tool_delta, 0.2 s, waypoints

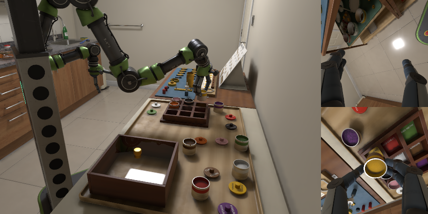R 219 393 1109, 0 100 0, -69 0 -72, 42, tips 0 -29 144, 12 30 146, -12 30 147. L -351 454 1437, 47 82 32, -68 57 -46, 126, tips 0 75 145, 12 -74 147, -12 -74 147. Base. Camera 510, 0 40 92, 100 -1 0

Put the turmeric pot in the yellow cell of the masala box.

R500500503500500500485t500514496i500487497m500488497 L500500500 B500500500
